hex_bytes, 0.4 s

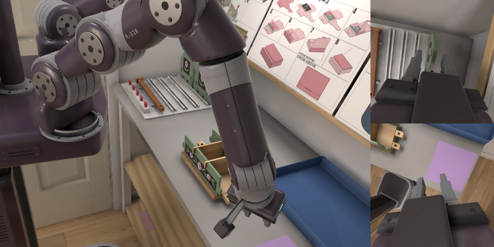R 190 550 538, 28 87 41, 82 0 -57, 34. L 52 538 1477, -15 87 48, 91 -7 42, 43. Base. Camera 734, 4 53 85, 100 -7 0

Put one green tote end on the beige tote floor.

800800800800800800A436E67DF9F27FA8047EA8C0800800800
